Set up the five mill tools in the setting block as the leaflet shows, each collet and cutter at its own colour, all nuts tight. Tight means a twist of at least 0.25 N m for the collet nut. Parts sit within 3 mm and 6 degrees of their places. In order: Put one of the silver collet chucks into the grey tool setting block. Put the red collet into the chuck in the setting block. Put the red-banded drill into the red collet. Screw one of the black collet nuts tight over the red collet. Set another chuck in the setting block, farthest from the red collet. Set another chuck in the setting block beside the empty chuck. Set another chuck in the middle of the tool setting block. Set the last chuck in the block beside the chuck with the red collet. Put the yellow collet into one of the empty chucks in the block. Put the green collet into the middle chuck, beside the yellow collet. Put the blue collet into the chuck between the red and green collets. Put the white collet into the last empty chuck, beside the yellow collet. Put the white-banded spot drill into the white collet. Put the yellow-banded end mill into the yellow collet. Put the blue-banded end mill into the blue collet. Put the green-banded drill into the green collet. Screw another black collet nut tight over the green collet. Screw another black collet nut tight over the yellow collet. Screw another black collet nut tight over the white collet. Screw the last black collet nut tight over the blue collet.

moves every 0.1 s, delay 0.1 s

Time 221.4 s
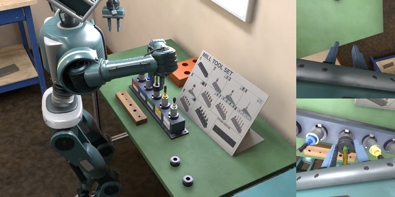C538 R515764618499600500572501430041e520684547 L459747726500600500400500509034e386709731

R500500499499552500500e498492503
R500500499499552500500
R500500499499552499500
R500500499499553499500
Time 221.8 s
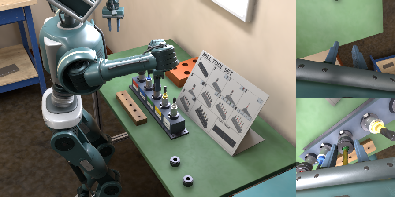C538 R515764618500600501501501400041e519681548 L459747726500600500400500509034e386709731

R500500499499552500500
R500500499499552500500
R500499500499551500500e497489506
R500499500499544500500
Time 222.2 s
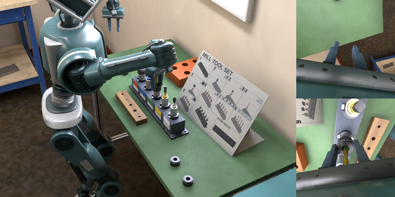C538 R515764618500600500430500429041e519679549 L459747726500600500400500509034e386709731

R500499500500534500500
R500499499500519500500
hold
hold
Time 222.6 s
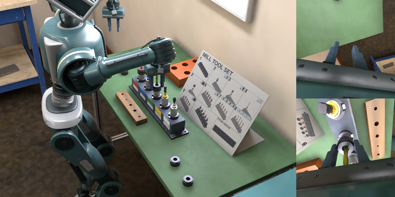C538 R515764618500600500407500462041e518676551 L459747726500600500400500509034e386709731

R500499500500487500510
R500499500500472501509
R500499500500460501500
R500500500500452500500
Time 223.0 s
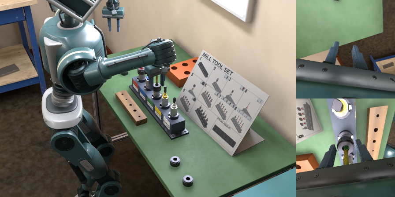C538 R515764617499600500421500439050e518677550 L459747726500600500400500509034e386709731

R500501500500449500500
R500501500500448500500
R500500500500448500500e501504499
R500500500500448500500
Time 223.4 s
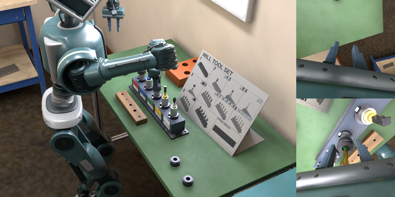C538 R515764617500600500487500401050e519681549 L459747726500600500400500509034e386709731

R500500500500448500500
R500500500500448500500
R500500500500448500500
R500500500500448501500
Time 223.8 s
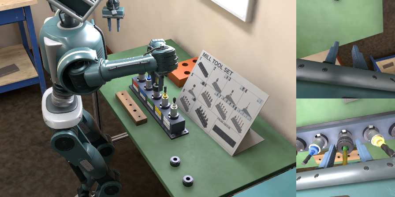C538 R515764617500600500560500420050e520683548 L459747726500600500400500509034e386709731

R500500500500448501500e501504498
R500500500500448500500
R500500500500447500500
R500500500500447500500
